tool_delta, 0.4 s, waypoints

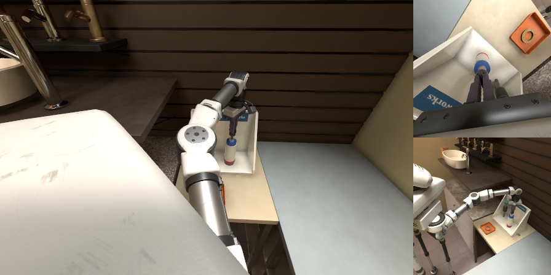R 120 417 630, 0 100 1, -64 1 -77, 6. Base. Head 50 36. Camera 1495, 0 59 81, 100 0 0

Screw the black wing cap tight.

R500500501500500548494 B500500500 E499500
